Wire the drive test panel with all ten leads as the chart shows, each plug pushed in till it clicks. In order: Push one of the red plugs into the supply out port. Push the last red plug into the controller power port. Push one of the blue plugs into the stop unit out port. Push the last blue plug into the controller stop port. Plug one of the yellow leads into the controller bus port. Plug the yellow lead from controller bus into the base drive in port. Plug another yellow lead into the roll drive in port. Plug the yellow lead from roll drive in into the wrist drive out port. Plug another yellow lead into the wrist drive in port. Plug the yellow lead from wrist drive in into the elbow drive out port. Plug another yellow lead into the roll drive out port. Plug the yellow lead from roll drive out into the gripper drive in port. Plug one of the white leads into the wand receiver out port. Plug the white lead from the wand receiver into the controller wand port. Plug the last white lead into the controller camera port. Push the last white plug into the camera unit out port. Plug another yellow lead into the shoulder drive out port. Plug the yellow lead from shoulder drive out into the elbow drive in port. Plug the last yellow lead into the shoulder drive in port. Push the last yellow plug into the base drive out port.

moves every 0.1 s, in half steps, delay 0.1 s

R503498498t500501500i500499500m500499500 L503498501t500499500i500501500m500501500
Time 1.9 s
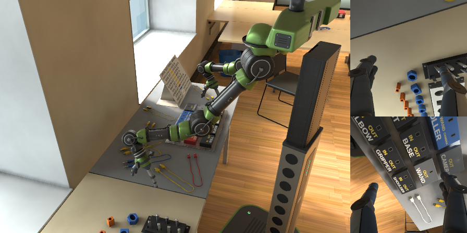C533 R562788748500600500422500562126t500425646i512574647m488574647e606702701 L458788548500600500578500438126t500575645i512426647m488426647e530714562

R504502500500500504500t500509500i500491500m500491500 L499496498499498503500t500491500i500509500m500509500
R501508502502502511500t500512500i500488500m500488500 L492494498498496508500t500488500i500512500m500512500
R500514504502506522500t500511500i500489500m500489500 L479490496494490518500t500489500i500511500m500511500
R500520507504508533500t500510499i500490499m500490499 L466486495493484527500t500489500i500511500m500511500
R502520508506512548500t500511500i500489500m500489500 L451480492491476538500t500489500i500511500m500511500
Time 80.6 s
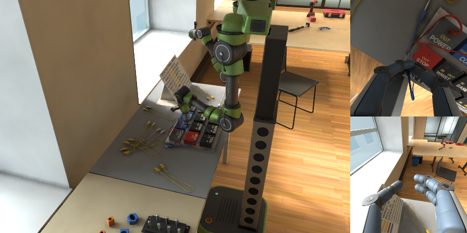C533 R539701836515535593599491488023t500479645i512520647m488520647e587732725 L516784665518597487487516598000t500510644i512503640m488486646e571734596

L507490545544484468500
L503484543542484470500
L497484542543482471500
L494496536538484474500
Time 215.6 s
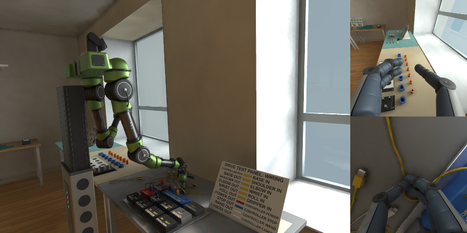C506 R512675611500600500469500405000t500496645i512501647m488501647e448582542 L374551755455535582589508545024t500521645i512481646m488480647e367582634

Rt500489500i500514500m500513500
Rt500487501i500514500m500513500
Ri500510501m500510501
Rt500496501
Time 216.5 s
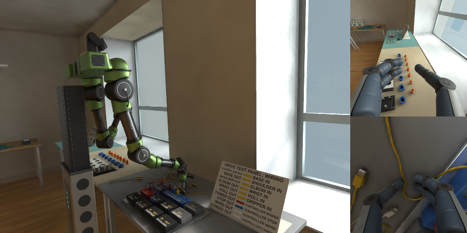C506 R512674611500600500469500405022t500480646i512519647m488519646e448582542 L374551755455535582589508545024t500521645i512481646m488480647e367582634

R499454497
R499432497
R499412497
R499392497
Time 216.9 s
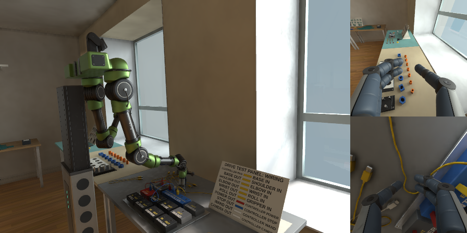C506 R511667611500600500469500405024t500478646i512520647m488520647e445583540 L374551755455535582589508545024t500521645i512481646m488480647e368582634

R501376498
R506372496496498498500
R518376495494494495500
R537396491486490487500
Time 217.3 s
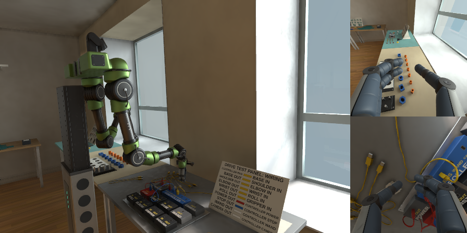C506 R512648611501600500469500405024t500478646i512520647m488520647e442584537 L374551755455535582589508545024t500521645i512481646m488480647e367582634

R560420486481484478500
R585450482476478467500
R605474478471472458500
R617490475467468452500
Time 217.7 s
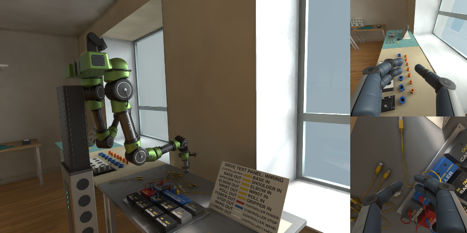C506 R522636609513599491478494403024t500478646i512520647m488520647e445583539 L374551755455535582589508545024t500521645i512481646m488480647e368582634

R625498474467466447500
R625502472469464444500
R624504471473466443500
R615504472477468445500
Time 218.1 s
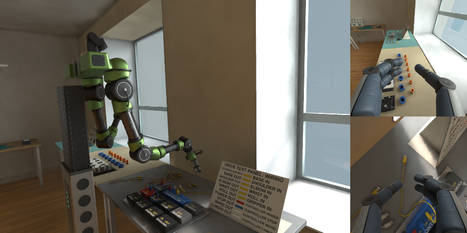C506 R542636605542588479492481402024t500478646i512520647m488520647e450581543 L374551755455535582589508545024t500521645i512481646m488480647e367582634

R602502475481472451500
R578502479487478461500
R556502484491484472500
R532500488495490482500
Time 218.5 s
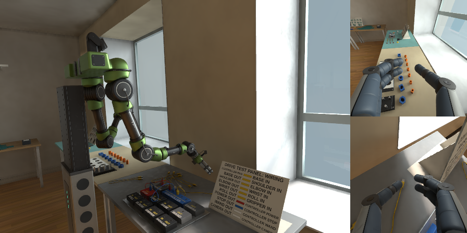C506 R558636601566572479500472404024t500478646i512520647m488520647e453580544 L374551755455535582589508545024t500521645i512481646m488480647e367582634

hold
hold
hold
hold
R498500499
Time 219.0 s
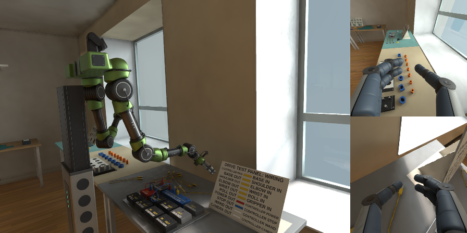C506 R561636601570568480502470405024t500478646i512520647m488520647e454580543 L374551755455535582589508545024t500521645i512481646m488480647e367582634

R498508499e502508501 L499508497e501508503
R500524500e502524501 L499522497e501524503
R501544498e504542502 L499544497e500542500
R501560498e504552502 L499560497e499554497
R499568497e504556502 L499568497e498558495
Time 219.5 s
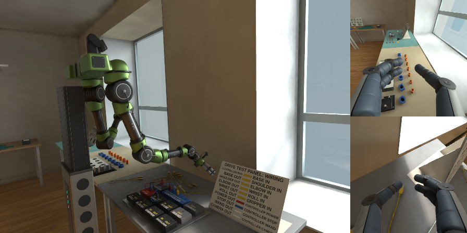C506 R561639601570568480502470405024t500478646i512520647m488520647e454583544 L374554755455535582589508545024t500521645i512481646m488480647e367585634

R499564497e502556501 L499564497e500558496
R499558497e502556501 L499556497e500556500
R499554497e502556501 L499552497e501556503
R499546497e500558500 L499546497e503556508
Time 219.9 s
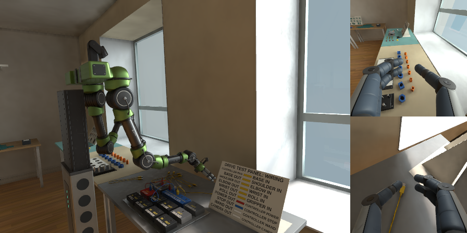C506 R561650601570568480502470405024t500478646i512520647m488520647e454592544 L374565755455535582589508545024t500521645i512481646m488480647e367594633

R498532499e500546500 L499532497e504544511
hold
hold
R499500497
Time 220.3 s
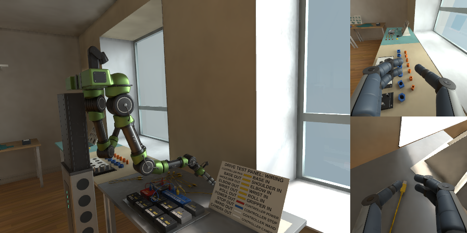C506 R561656601570568480502470405024t500478646i512520647m488520647e454600544 L374571755455535582589508545024t500521645i512481646m488480647e368602634

hold
hold
hold
R501504498
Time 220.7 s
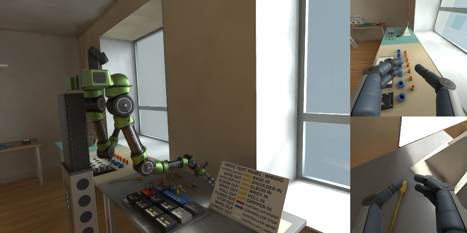C506 R561656601570568480502470405024t500478646i512520647m488520647e454600543 L374571755455535582589508545024t500521645i512481646m488480647e368602634

R501510498
R503518499
R503522499503500499500
R501524498
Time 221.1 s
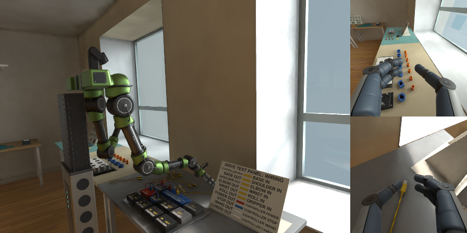C506 R562658601570568480502470405024t500478646i512520647m488520647e454600544 L374571755455535582589508545024t500521645i512481646m488480647e368602634

R501522498
hold
hold
R498502499
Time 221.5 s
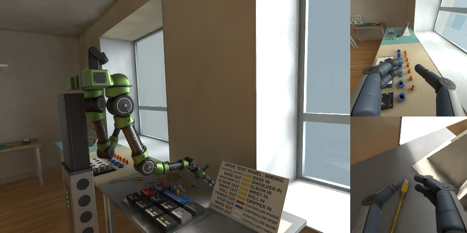C506 R562661601571568481502471404024t500478646i512520647m488520647e455600544 L374571755455535582589508545024t500521645i512481646m488480647e368602634

hold
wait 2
R499510497
R499522497498502499500
R499538497498504499500
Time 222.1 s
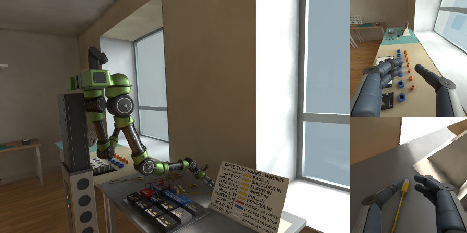C506 R562661601571568481502471404024t500478646i512520647m488520647e455600544 L374571755455535582589508545024t500521645i512481646m488480647e367602634

R500550500
R500554500500504500500
R500550500t500501500
R498540499t500505498i500497499m500497499
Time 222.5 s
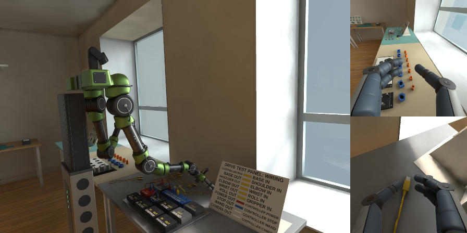C506 R562668601570568479500470404024t500478646i512520647m488520647e457599546 L374571755455535582589508545024t500521645i512481646m488480647e368602634

R498528499t500504500i500497500m500497500
R499516497t500502500i500498500m500498500
R499510497t500506498i500495499m500495499
Rt500501500i500499500m500499500
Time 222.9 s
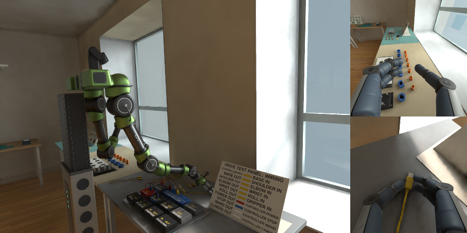C506 R562674601570568478499471404018t500483645i512517646m488518646e459598548 L374571755455535582589508545024t500521645i512481646m488480647e367602634

Rt500505499i500496499m500496499 L499498497
Rt500509497i500492498m500492498
Rt500511495i500490496m500490496
Ri500492497
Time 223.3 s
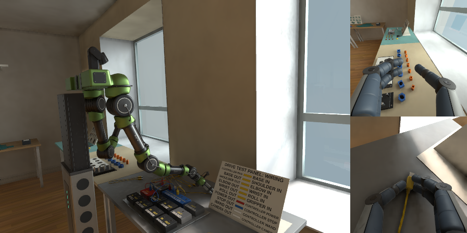C506 R562674601570568479499471404009t500487644i512513645m488515646e459598548 L374571755455535582589508545024t500521645i512481646m488480647e367602634

Rt500509497i500495498m500489496
Rt500507498m500488496
Ri500499500
Rt500508497i500499500m500487496
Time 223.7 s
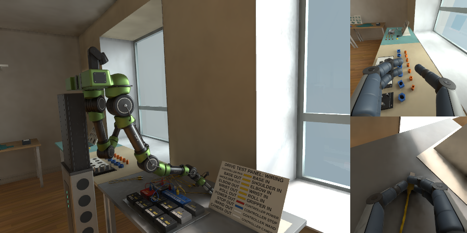C506 R562675601570568479499471404003t500490643i512505642m488515646e459598548 L374571755455535582589508545024t500521645i512481646m488480647e367602634

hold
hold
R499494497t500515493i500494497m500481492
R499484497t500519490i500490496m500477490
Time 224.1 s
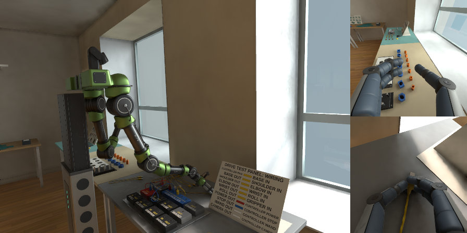C506 R562674601570568479499471404002t500490643i512504642m488515646e459598548 L374571755455535582589508545024t500521645i512481646m488480647e367602634

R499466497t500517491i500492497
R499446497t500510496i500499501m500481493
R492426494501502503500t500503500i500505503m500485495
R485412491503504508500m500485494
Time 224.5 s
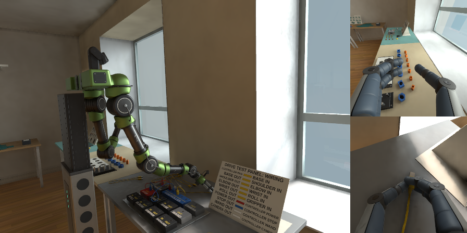C506 R562671601570568479499471404000t500492642i512500641m488516647e458598547 L374571755455535582589508545024t500521645i512481646m488480647e368602634

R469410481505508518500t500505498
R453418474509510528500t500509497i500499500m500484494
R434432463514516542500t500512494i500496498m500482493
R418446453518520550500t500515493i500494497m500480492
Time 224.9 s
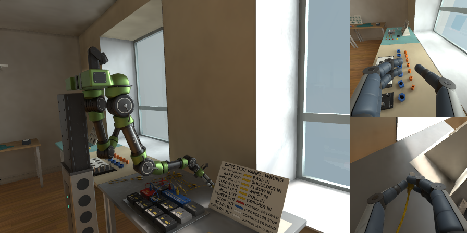C506 R558658599564574478499473404002t500490644i512504643m488515647e453600543 L374571755455535582589508545024t500521645i512481646m488480647e367602634

R406458445522522557500t500517491i500493496m500477490
R401464443526524558500t500518490i500493496m500475488
R397468441529524560500t500520489i500492495m500472486
R397468441531524561500t500519490i500493496
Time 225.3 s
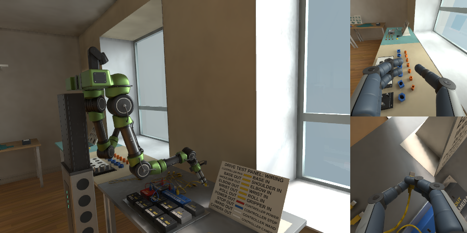C506 R544651592539590482494483402000t500492643i512500641m488516647e448602538 L374571755455535582589508545024t500521645i512481646m488480647e368602634

R397470441531522561500
R397470441534522560500
R395472440535524558500
R395472440537524557500
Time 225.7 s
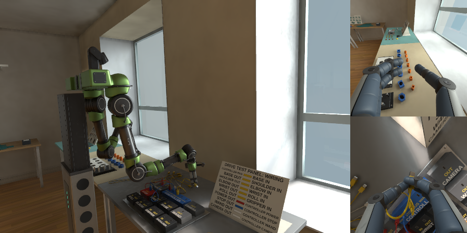C506 R528646583507600496485497401000t500492642i512499641m488516647e443604532 L374571755455535582589508545024t500521645i512481646m488480647e367602634

R394474439538524555500
R394474439541524554500
R394476439544524553500
R394478439545524550500
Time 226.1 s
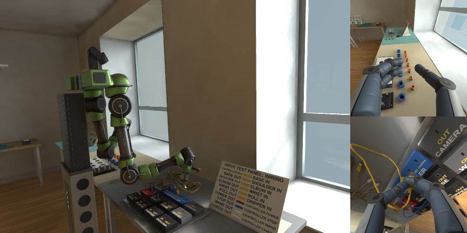C506 R511642574479596517471511405000t500492642i512499641m488516647e435605527 L374571755455535582589508545024t500521645i512481646m488480647e368602634

R402488446543522544500t500518491m500471485
R412504452537518539500
R431532463530514530500
R451558473521510521500t500521488m500475489
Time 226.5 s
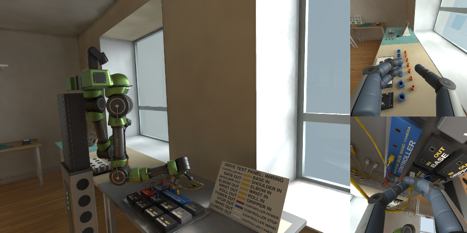C506 R494639566460581542456523413000t500492643i512499641m488516647e423604526 L374571755455535582589508545024t500521645i512481646m488480647e368602634

R470576484512506512500t500516491i500497499m500479491
R485582491506502507500t500510495i500502501m500483494
R493572497t500506498i500504502m500486495
R497556496t500508497i500502501m500484494
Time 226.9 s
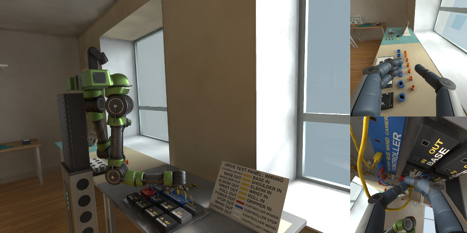C506 R488649563455573552449527418000t500493642i512500641m488517648e419604528 L374571755455535582589508545024t500521645i512481646m488480647e368602634

Rt500511495i500498500m500482493
R499516497t500508497i500501501m500485495
hold
Ri500501500
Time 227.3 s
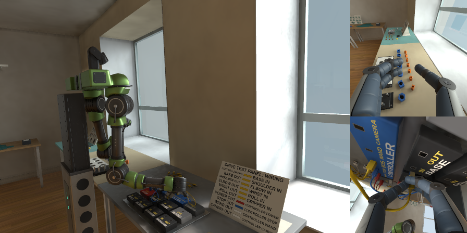C506 R488656563454572552449527418000t500493643i512502642m488517648e420604527 L374571755455535582589508545024t500521645i512481646m488480647e368602634

Rm500484494
Rt500511495i500498499m500482493
Rt500508496i500500501m500484494
R503502499498496504500
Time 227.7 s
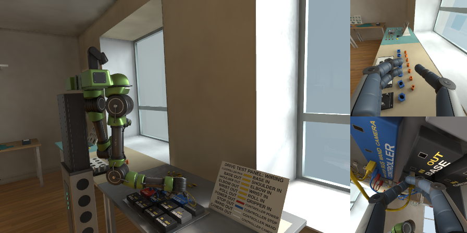C506 R488656563454573551450527418000t500493643i512502642m488517648e420604527 L374571755455535582589508545024t500521645i512481646m488480647e368602634

R507506499497494507500t500508497
R512510497493492510500t500509496i500499500m500483494
R512512497493492510500t500512494i500497498m500480492
R505512498t500515492i500495497m500478491
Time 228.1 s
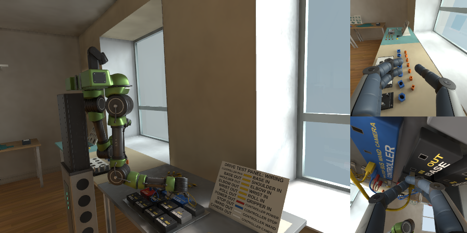C506 R489657563451572549451524416000t500493643i512502643m488517648e423604527 L374571755455535582589508545024t500521645i512481646m488480647e368602634

R497510501498496504500
R492506503t500509496i500499500m500483494
R489506504t500507497i500501501m500484494
R489504504
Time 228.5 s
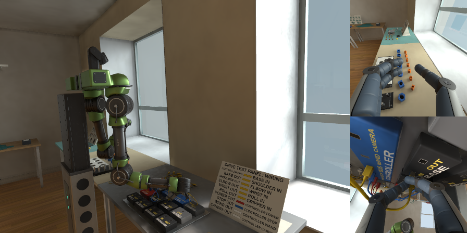C506 R489659563447571546452521414000t500493643i512501642m488517648e426604527 L374571755455535582589508545024t500521645i512481646m488480647e368602634

R491504505t500508497
R495504502t500509496i500499500m500482494
R498504499t500512494i500497498m500480492
R501506498t500510496i500499500m500482494
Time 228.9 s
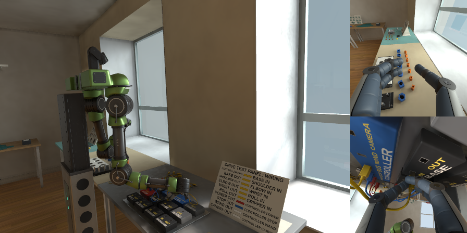C506 R488660564447571546453521414000t500493643i512502643m488517648e425604527 L374571755455535582589508545024t500521645i512481646m488480647e368602634

Rt500512494i500497498m500480492
Rt500515493i500495498m500478491
Rt500517491i500493497m500476490
Rt500519489i500492496m500474489
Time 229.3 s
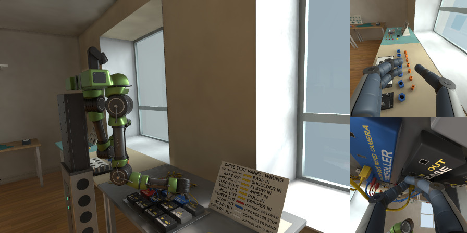C506 R488660564447571546453521414000t500493643i512501642m488517648e425604527 L374571755455535582589508545024t500521645i512481646m488480647e368602634

Rt500521487i500490494m500472487
Ri500491495
hold
R499504497
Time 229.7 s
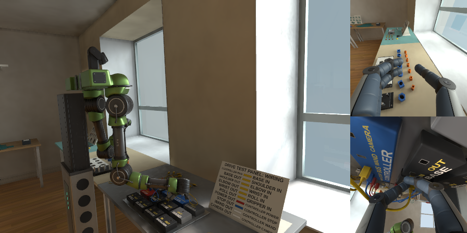C506 R488660564447571546453521414000t500494642i512499642m488517648e426604527 L374571755455535582589508545024t500521645i512481646m488480647e368602634

R498510499500498500500
R498518499500496500500
R499520502500494500500
R499520502500492500500
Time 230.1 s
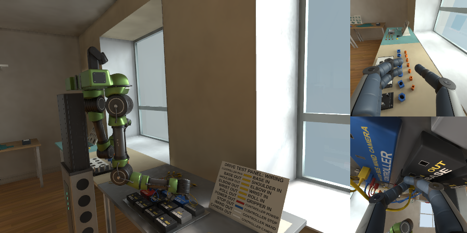C506 R488661564446571546454520414000t500494642i512499642m488517648e426604527 L374571755455535582589508545024t500521645i512481646m488480647e368602634

R500518500
R498518499
hold
hold
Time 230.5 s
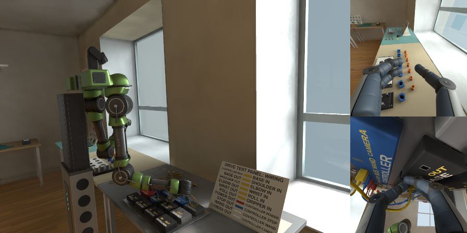C506 R488663564445571544456520412000t500494642i512499642m488518648e428605527 L374571755455535582589508545024t500521645i512481646m488480647e368602634

R498510499
R496512498
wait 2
R500500500t500520489m500473488
Rt500513493i500497498m500478491
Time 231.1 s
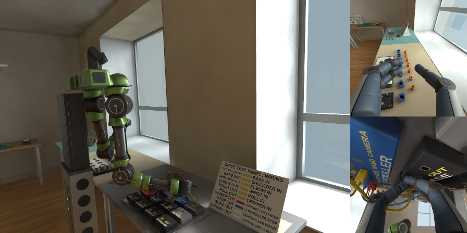C506 R488663564445571544456520412000t500494642i512499642m488517648e429605527 L374571755455535582589508545024t500521645i512481646m488480647e368602634

R498500499499500497500t500499500i500508503m500489496
R498500499t500490503i500515505m500497498
R502496496t500484503i500519504m500502498
R503490493t500484503i500519504m500503498
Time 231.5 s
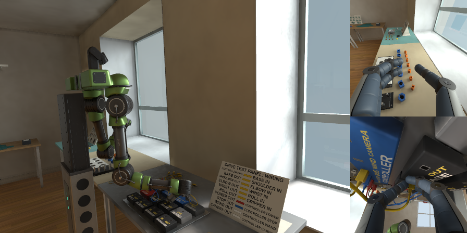C506 R488663564445571544456520412005t500489644i512504643m488518648e428605527 L374571755455535582589508545024t500521645i512481646m488480647e368602634

R509478485t500491501i500520504
R515466476t500497501i500507501
R521448470i500501500
R521434468t500501500i500498500m500500501
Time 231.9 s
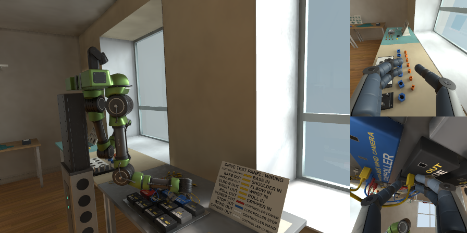C506 R490660562446572544456520412027t500477646i512522647m488521646e429605527 L374571755455535582589508545024t500521645i512481646m488480647e368602634

R518416475
R515406487499498497500
R512408512493494492500t500501500m500499500
R509420537487488485500
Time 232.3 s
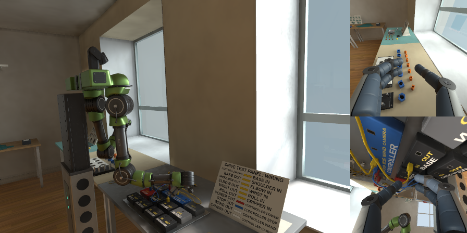C506 R493647558446572543457520412025t500478646i512521647m488521647e430605527 L374571755455535582589508545024t500521645i512481646m488480647e368602634

R510446569479482475500
R513472594474478466500
R517496616471474458500
R517510625470472451500
